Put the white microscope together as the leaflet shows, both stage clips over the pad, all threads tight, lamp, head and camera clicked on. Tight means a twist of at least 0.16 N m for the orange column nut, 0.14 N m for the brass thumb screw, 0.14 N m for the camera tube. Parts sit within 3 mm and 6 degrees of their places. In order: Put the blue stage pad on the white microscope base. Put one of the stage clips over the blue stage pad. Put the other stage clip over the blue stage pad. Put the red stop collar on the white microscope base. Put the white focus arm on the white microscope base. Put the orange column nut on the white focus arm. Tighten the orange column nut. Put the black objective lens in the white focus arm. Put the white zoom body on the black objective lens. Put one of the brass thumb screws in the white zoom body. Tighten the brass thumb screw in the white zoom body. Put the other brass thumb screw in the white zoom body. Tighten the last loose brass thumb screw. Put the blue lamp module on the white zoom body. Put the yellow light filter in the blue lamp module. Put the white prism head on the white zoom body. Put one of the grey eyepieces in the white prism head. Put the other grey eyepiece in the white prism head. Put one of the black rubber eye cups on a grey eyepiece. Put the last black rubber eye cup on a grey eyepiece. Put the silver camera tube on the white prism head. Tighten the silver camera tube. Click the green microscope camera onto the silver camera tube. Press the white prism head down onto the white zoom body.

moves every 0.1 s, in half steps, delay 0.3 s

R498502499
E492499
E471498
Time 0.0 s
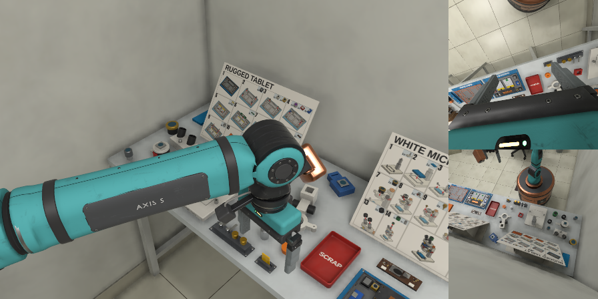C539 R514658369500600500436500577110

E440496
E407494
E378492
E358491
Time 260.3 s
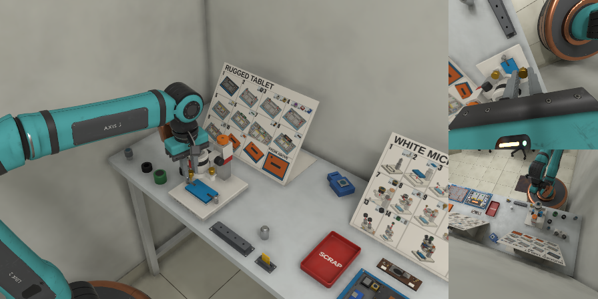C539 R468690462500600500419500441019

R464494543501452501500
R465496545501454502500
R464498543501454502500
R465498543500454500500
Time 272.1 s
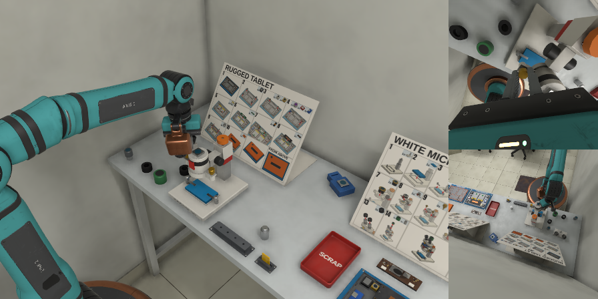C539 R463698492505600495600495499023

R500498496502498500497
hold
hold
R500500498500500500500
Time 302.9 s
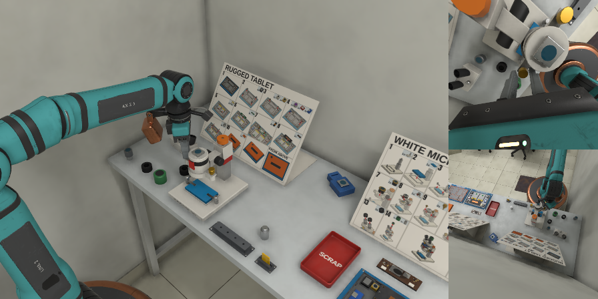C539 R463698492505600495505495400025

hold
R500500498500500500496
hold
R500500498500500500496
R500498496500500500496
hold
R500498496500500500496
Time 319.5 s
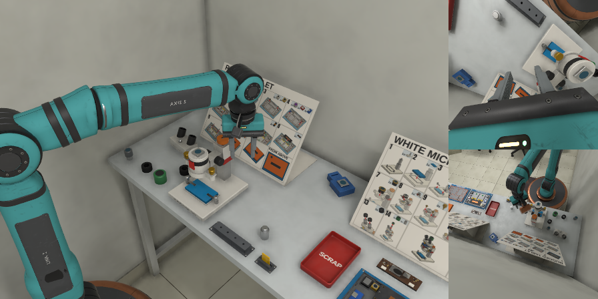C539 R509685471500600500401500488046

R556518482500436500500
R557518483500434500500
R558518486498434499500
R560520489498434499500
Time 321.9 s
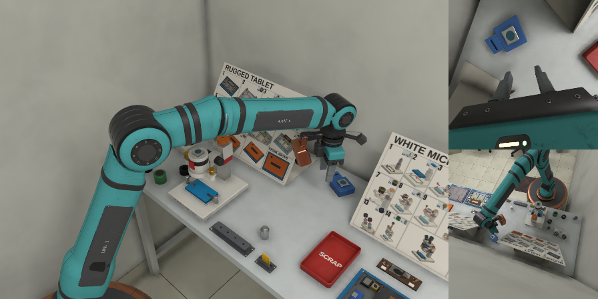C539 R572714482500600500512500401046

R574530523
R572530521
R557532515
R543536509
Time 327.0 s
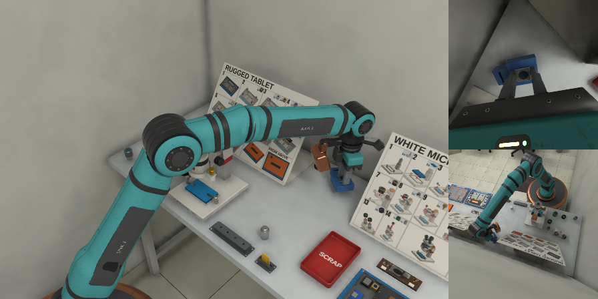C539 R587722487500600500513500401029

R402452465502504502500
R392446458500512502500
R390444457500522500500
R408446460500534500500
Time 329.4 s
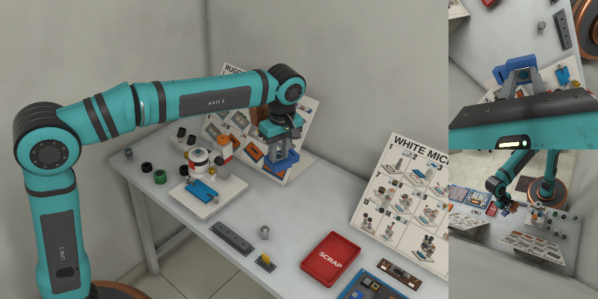C539 R530681465500600500409500458029

R468492502500548500500
R469492502500548500500
R469492505502548500500
R470492505502550500500
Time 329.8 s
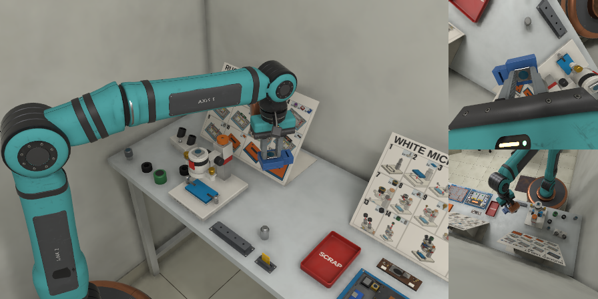C539 R525680465500600500402500482029

R470492505500550500500
R470492503500548500500
R470494503500548500500
R470494503500548500500
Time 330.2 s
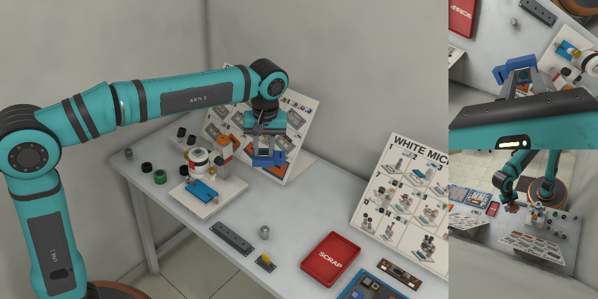C539 R520679466500600500401500510029

R468492504500548500500
R469492504500548500500
R468492502500550500500
R469492502500550500500
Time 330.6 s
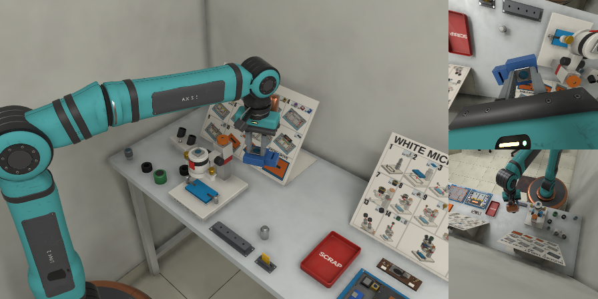C539 R515678467500600500407500538029

R470492501500546500500
R478494502500532500500
hold
hold
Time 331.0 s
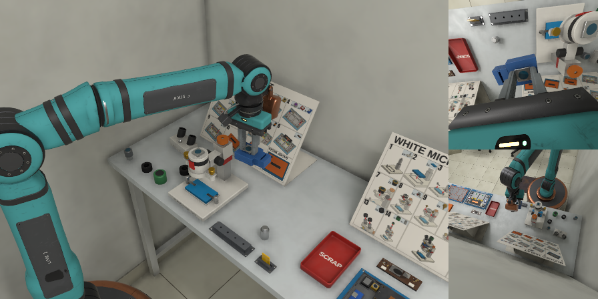C539 R510677468500600500422500562029

hold
hold
R490496499501516499500
R477494501500532500500
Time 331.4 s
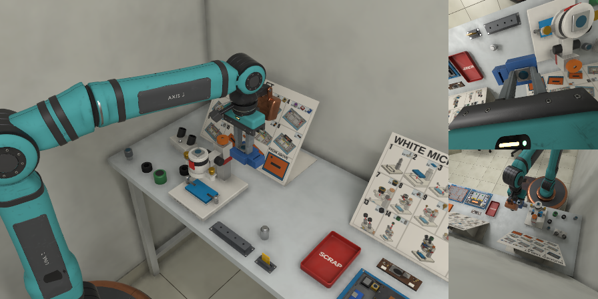C539 R507676469499600500431500573029

R470492503500544500500
R468492505500548500500
R468494504500548500500
R467494504500548500500
R467494503500548500500
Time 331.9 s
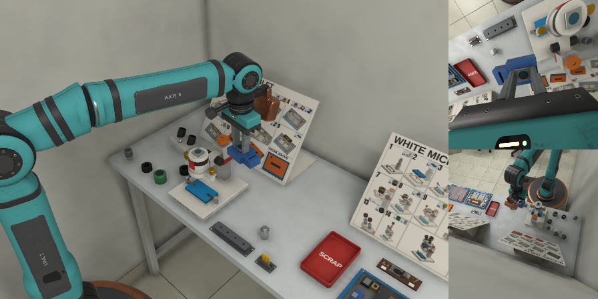C539 R504675469500600500445500584029

R468492504500550500500
R468492506500550500500
R469492506500548500500
R469494504500548500500
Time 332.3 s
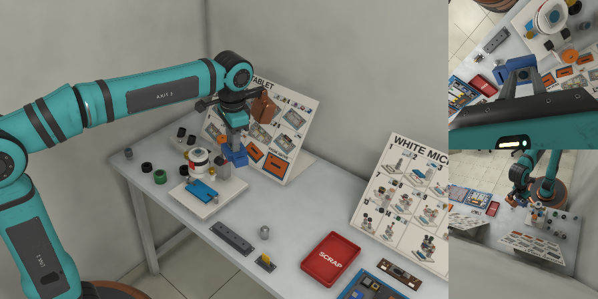C539 R499675470500600500467500594029

R467494504500548500500
R466494506500548500500
R462496513500548500500
R461498518502548502500
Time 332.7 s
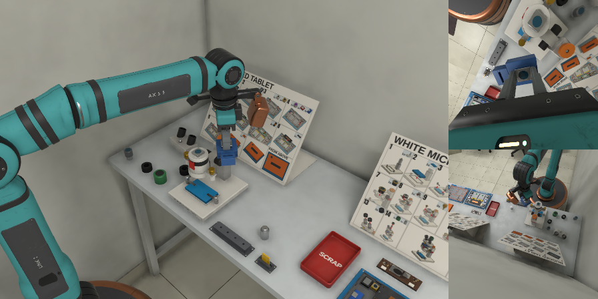C539 R493674472500600500499500600029

R459498521502550502500
R454498523502550501500
R453500525500548500500
R454502525500546500500
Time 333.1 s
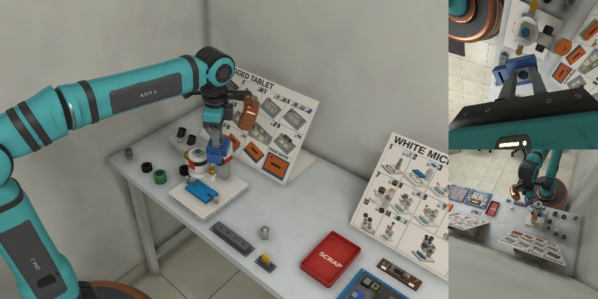C539 R488673474500600500523500597029

R456502524500542500500
R461502520501536502500
R468504516501532502500
R475516511501524502500
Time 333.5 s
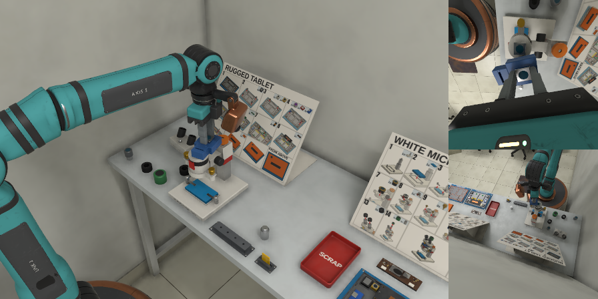C539 R480674479500600500552500585029

R482528507500518500500
R489530502
R493526498
R497516497
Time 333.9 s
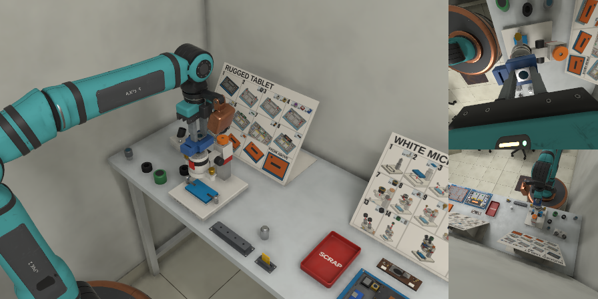C539 R475675482500600501565500576029

R499510496
hold
R500502497
R500500497501502499500
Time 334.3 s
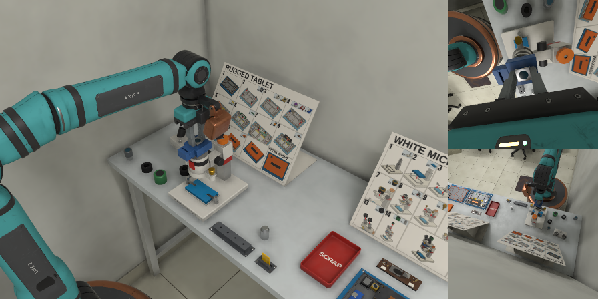C539 R473680482500600501569500573029

hold
hold
hold
hold
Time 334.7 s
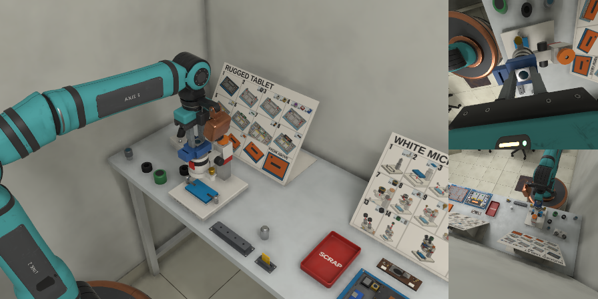C539 R473680482500600501569499572029

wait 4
R500500497
R500502497
R500504497
hold
R500502497
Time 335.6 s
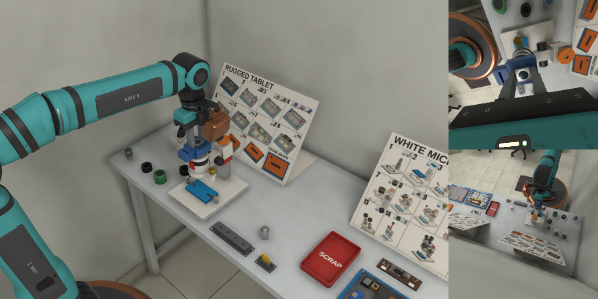C539 R473680482500600501569499572029

R500502497
hold
hold
hold
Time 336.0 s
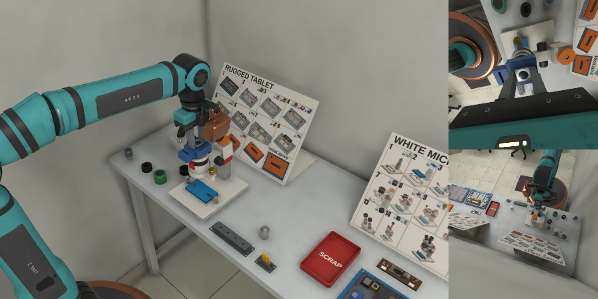C539 R473681483500600501569499572029

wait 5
R499500496
hold
hold
hold
R500500497
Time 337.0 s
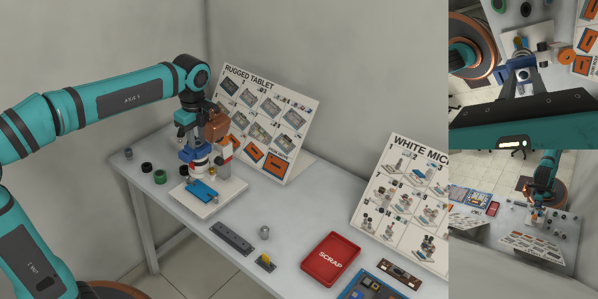C539 R473681482500600501569499572029

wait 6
R500500497
hold
R500502497
hold
R500504497
R500504497
R500506497
hold
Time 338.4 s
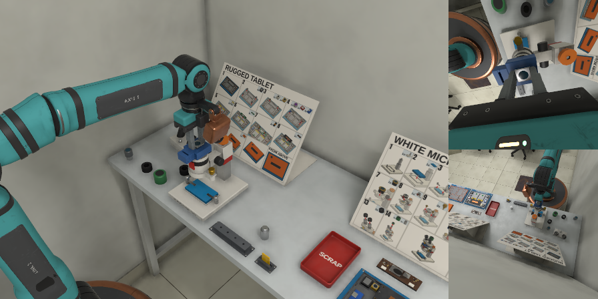C539 R473682482500600501569499572029

hold
hold
hold
hold
hold
hold
hold
R500506497
hold
hold
R500508497
hold
hold
R500510497
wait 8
R500510497
hold
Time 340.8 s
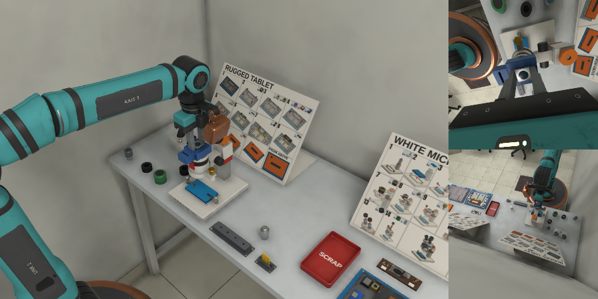C539 R473682482501600501569499572029

R500512497
hold
R500512497
R500514497
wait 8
R500514497
hold
R500516497
hold
R500518497
hold
R500516497
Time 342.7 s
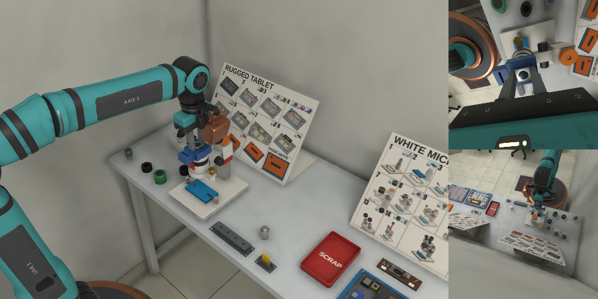C539 R473683482501600501569499572029

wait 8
R500514497
R500512497
R500508497
R500504497
R500502497
R502500496
R500498497
R500496497
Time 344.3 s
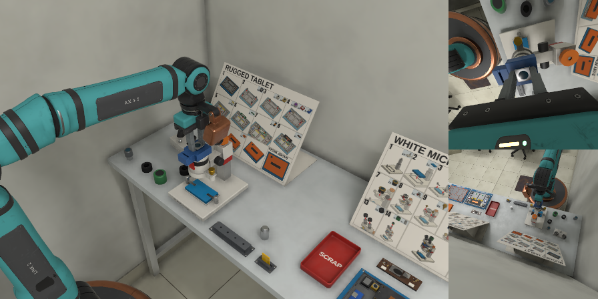C539 R473683482500600501569499572029

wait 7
R500496497500500500515
R500498497500500500509
hold
hold
hold
